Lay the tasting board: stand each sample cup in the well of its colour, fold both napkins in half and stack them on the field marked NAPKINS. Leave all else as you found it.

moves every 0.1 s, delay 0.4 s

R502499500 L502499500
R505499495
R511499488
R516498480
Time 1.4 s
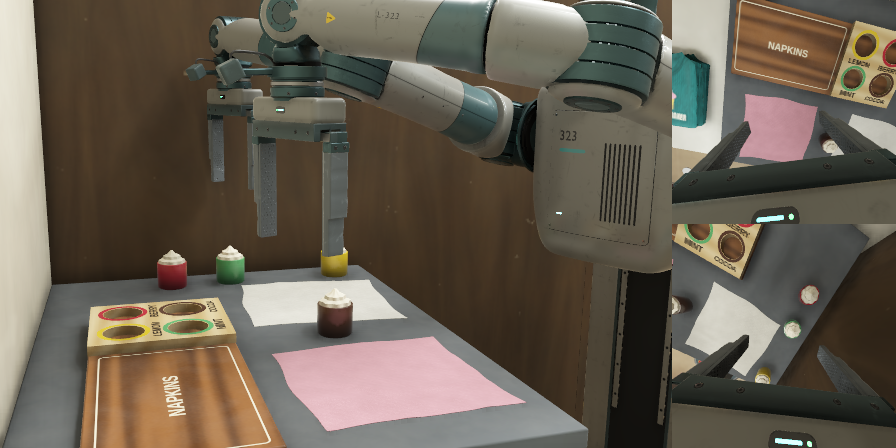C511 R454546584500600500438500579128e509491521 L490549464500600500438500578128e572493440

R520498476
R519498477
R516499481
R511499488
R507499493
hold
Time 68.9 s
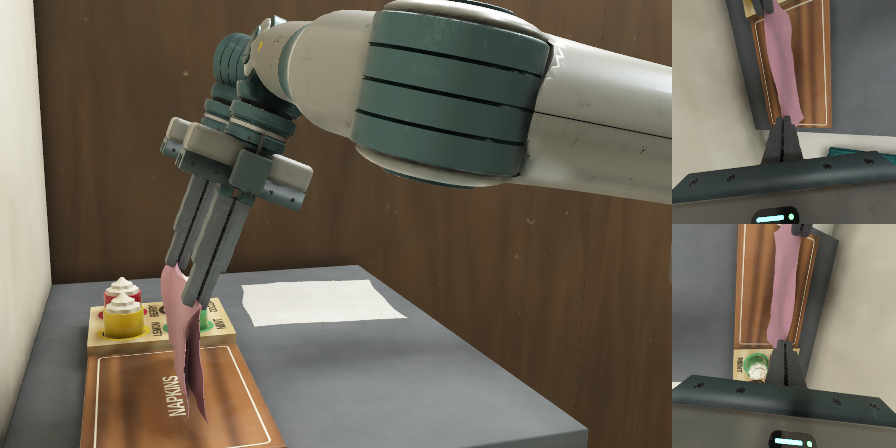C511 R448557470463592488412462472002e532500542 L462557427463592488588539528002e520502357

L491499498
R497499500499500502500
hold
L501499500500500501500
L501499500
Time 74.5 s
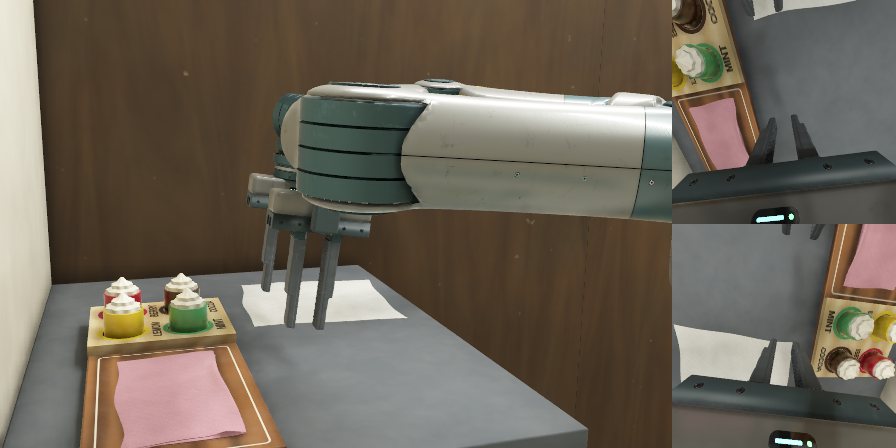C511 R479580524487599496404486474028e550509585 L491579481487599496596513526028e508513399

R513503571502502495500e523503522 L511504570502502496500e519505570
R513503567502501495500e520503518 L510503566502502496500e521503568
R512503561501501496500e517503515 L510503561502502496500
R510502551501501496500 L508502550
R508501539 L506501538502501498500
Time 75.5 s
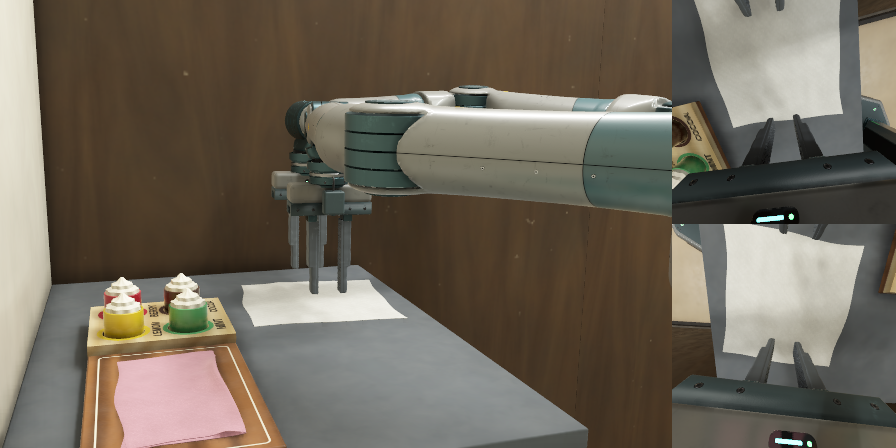C511 R488583577499600499402499478035e569511605 L498583533500600499598500521035e519517450

hold
hold
L501499499
hold
hold
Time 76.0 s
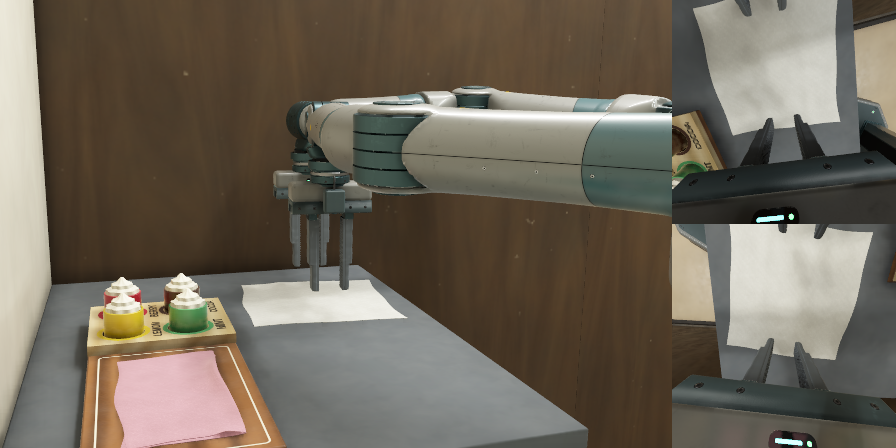C511 R489583580500600500402500479038e570512606 L499583536500600500598500521038e520517454

hold
hold
R501498497 L501499497
hold
hold
R501498498
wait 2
R500510500 L499510499
R499521500 L498521500
R499529501 L498529500
R499528500 L499528500
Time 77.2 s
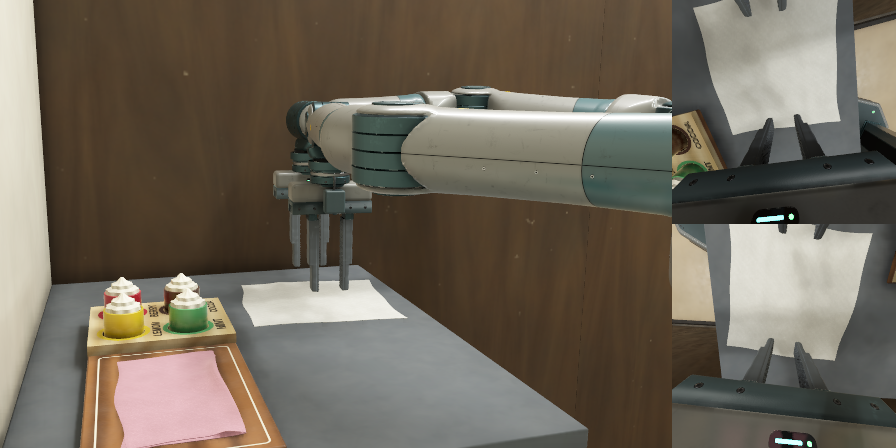C511 R489583580500600500402500479038e570511606 L499583536500600500598500521038e520517453

R500521500 L500522499
R501514499 L501515499
R501507499 L501508499
R501503499
R501502499501500500497 L501501499500501500497
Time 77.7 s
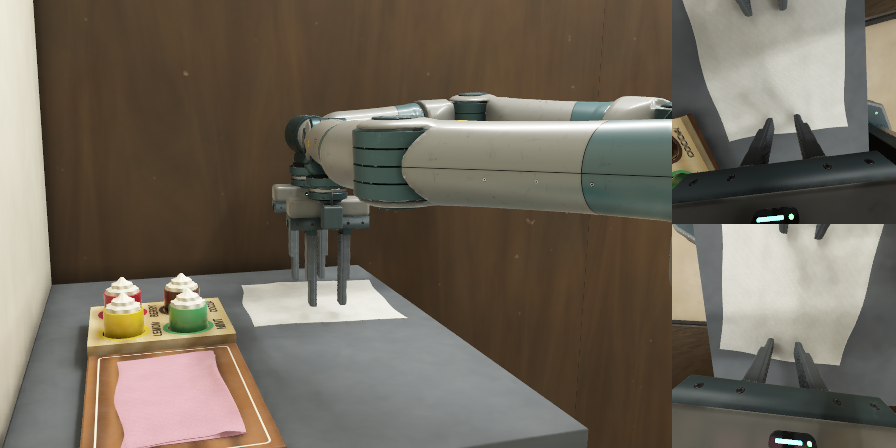C511 R488592580500600500402500479038e569516606 L498591536500600500598500521038e521523454

L501501499500501500496
hold
R501502499500500500500 L501501499500500500503
hold
L501501499
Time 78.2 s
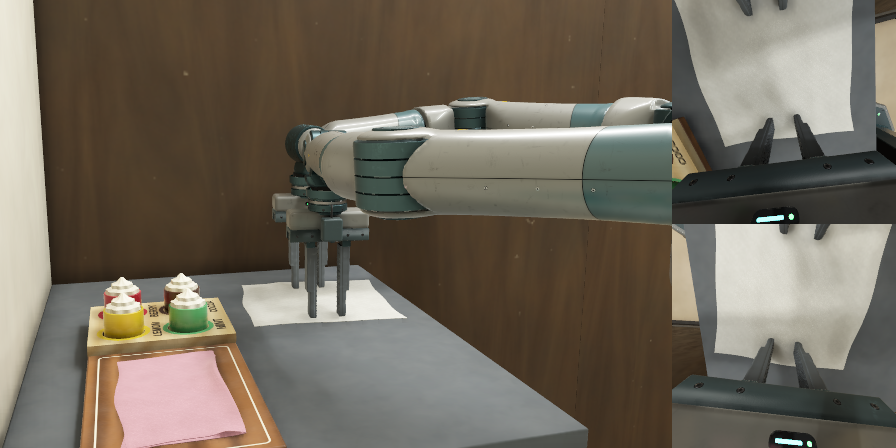C511 R488594580500600500402500479036e569517606 L498594536500600500598500521035e521524454

hold
hold
R501502499500500500490 L501501499500500500490
R501502499500500500490 L501501499500500500490
R501502499500500500490 L501501499500500500490
R501502499500500500490 L501501499500500500490
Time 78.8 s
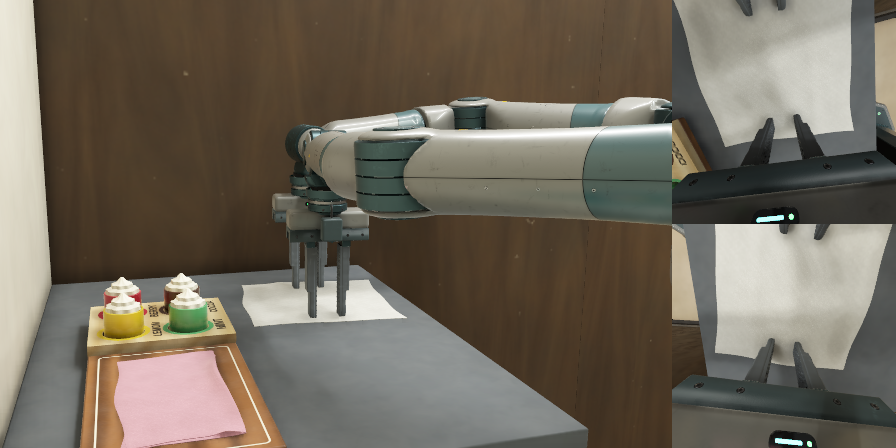C511 R488594580500600500402500479035e569517606 L498594536500600500598500521037e521524454

R501502499500500500492 L501501499500500500491
R501502499500500500492 L501501499500500500491
R501502499500500500495 L501501499500500500491
hold
hold
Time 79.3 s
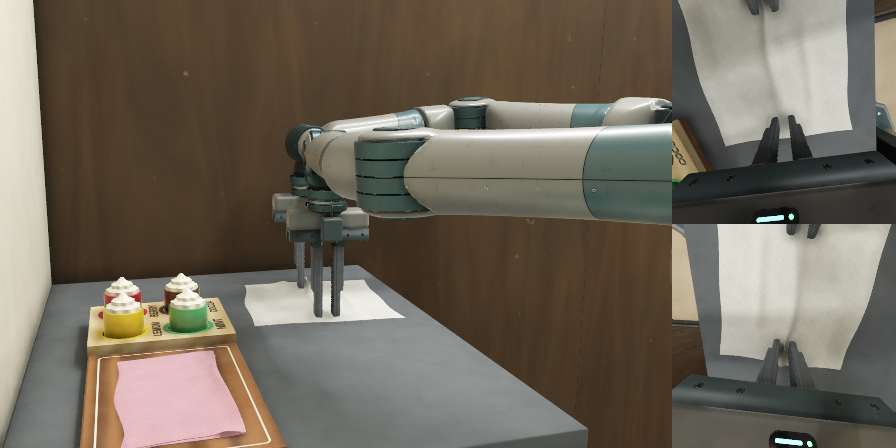C511 R488594580500600500402500479007e569517606 L498594536500600500598500521018e521524454

L501501499500500500492
hold
L501501499500500500495
hold
hold
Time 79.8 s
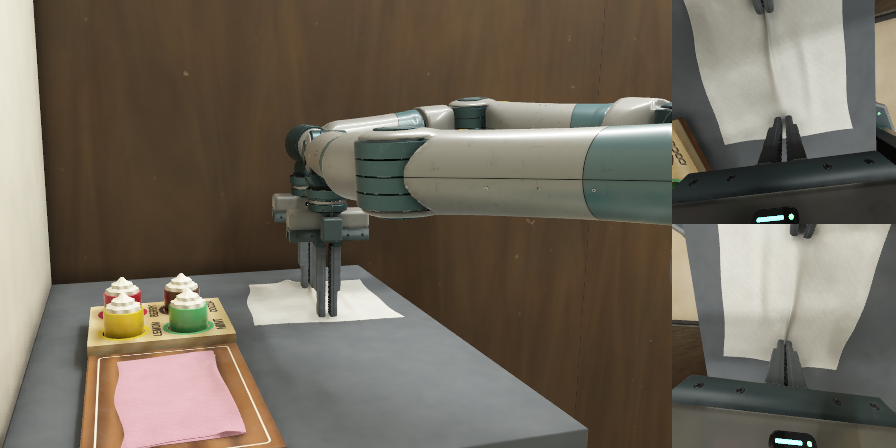C511 R488594580500600500402500479002e569517606 L498594536500600500598500521007e521524454

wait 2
L501498499
L501496499500500500510
L501493499500500500506
L501492499501500500519
L501493499
L500495498500500500529
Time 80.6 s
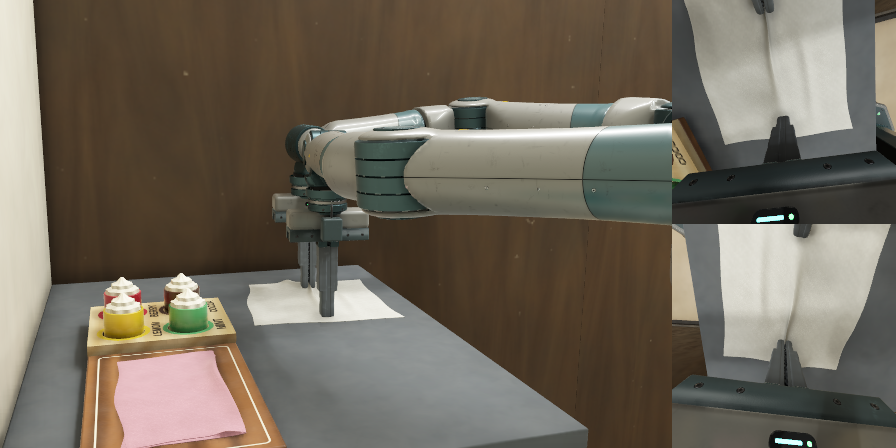C511 R488594580500600500402500479002e569517606 L498594536500600500598500521000e521524454

L500499498500500500500
L500503499
L501507499
L501508499
L501506499e502503502
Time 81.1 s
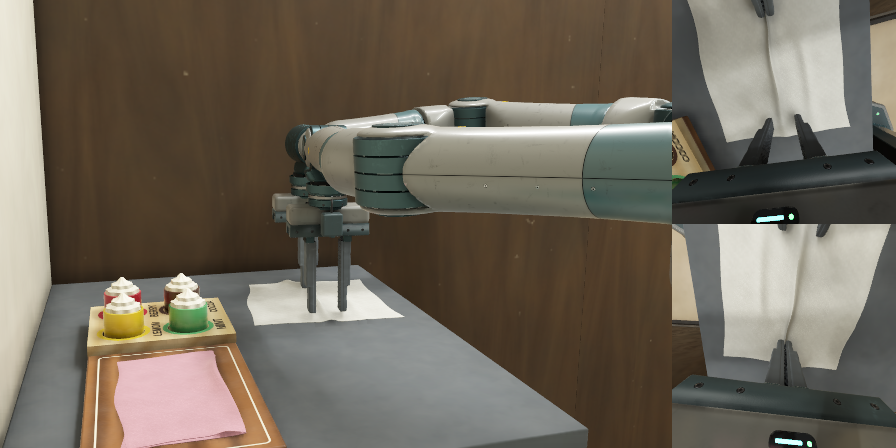C511 R488594580500600500402500479002e569517606 L498592536500600500598500521040e521523454

Le502501503
hold
hold
hold
hold
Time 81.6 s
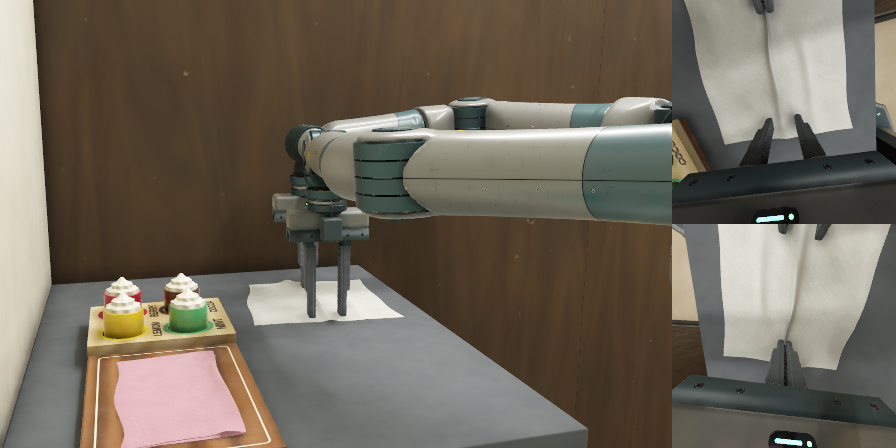C511 R488594580500600500402500479002e569517606 L498594536500600500598500521040e521525454

L501502499500500500490
L501502499500500500490
L501502499500500500490
L501502499500500500490
L501502499500500500490
L501502499500500500490
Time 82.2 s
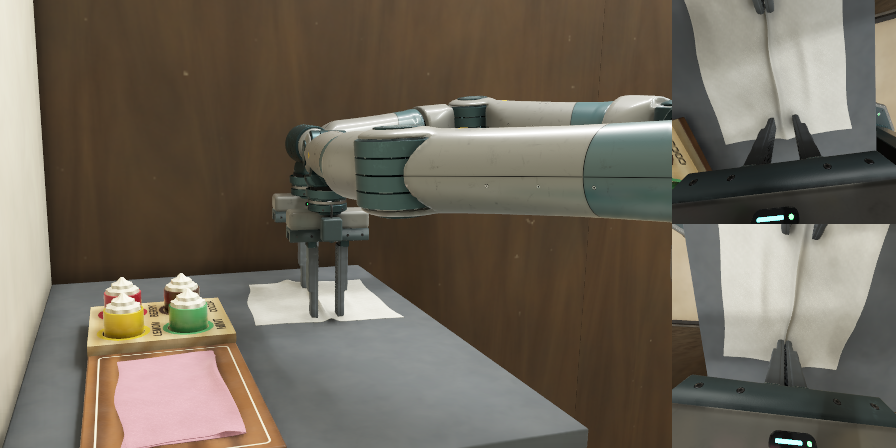C511 R488594580500600500402500479002e569517606 L498594536500600500598500521030e521524454

L501502499500500500494
L501502499500500500494
hold
hold
hold
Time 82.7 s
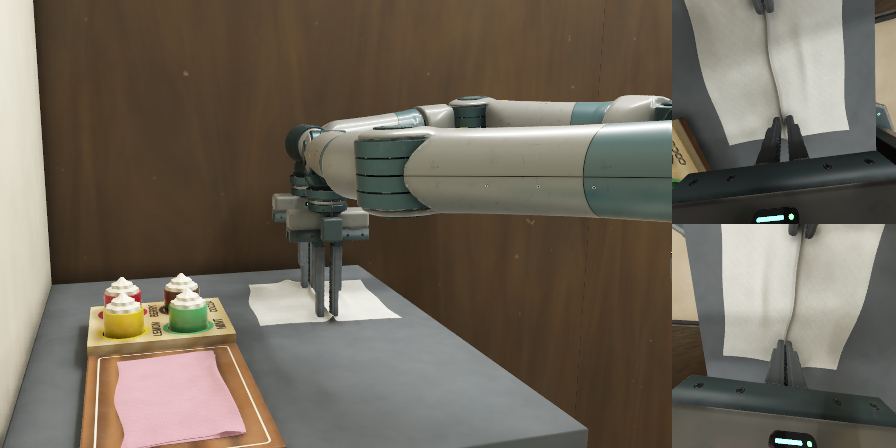C511 R488594580500600500402500479002e569517606 L498594536500600500598500521004e521524454

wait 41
R501488499 L501488498
R501473499 L501472498
R501452499e498479498 L501452499
R502437498e499470497 L502437498e502463503
R502428497 L502429497
R501428494 L501428493
R500435480500500500500 L501435480
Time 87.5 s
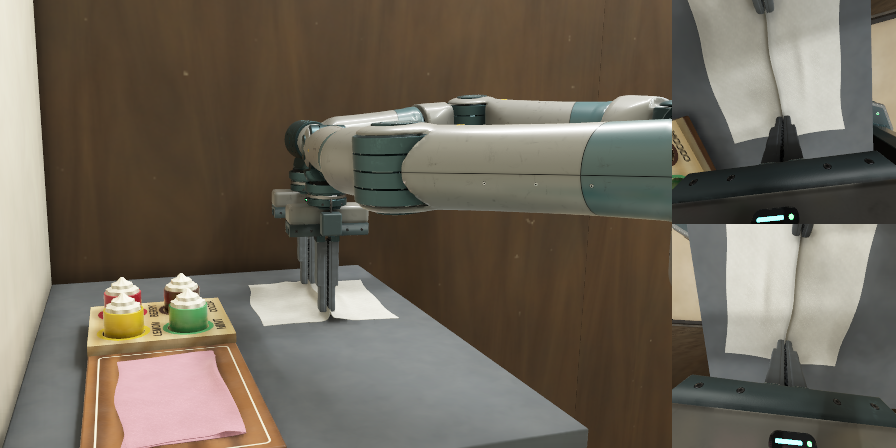C511 R488590580500600500402500479002e569516606 L497590536500600500598500521002e521523454

R498447464500499501500 L500447463500500501500
R498464446499498503500e486482485 L500464446499499503500e480479449
R497480434499498504500e484488484 L500480435499498505500e477487438
R497491428499498505500e482493482 L500492429498497505500e478493434
R497497426498498505500e479497480 L501498428498498504500e481498432
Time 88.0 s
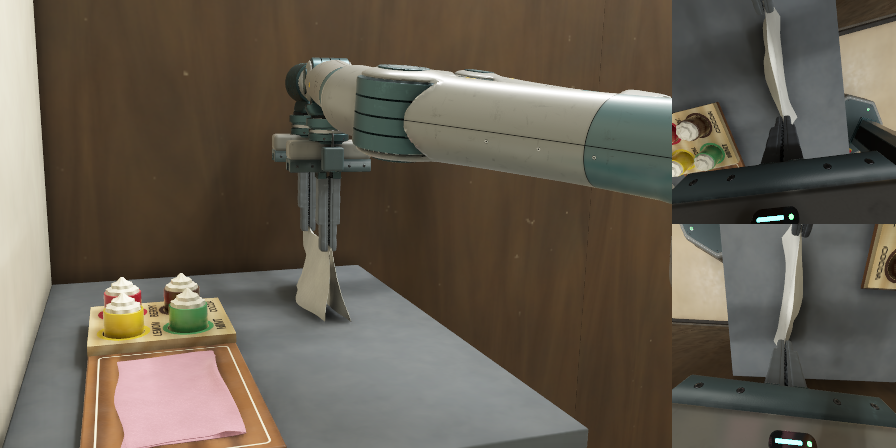C511 R488564578499600500402499479002e569504605 L498564534500600500598500521002e521508453

R497499426498497505500e476499477 L500500427498498504500
R497499426498497505500e476497475 L500500427498498504500
R496499425498497505500 L499500426498497504500
R494499425498498506500 L498500426498497505500
R491499426498497506500 L494500426498497505500
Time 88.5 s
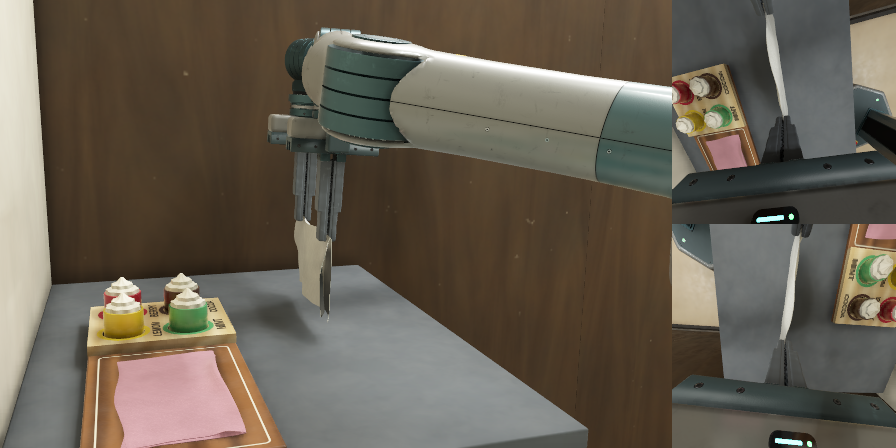C511 R486557549493600499403493476002e562498597 L498557506492600499597508524002e511501423

R487499427498497507500e471498462 L490500426498497506500
R481499428498497507500e470497457 L484500427497497506500
R476499429497497508500 L479500429497497507500
R469499432497498509500 L472500432497498508500
R464499435497499510500 L466500435497499509500e512502447
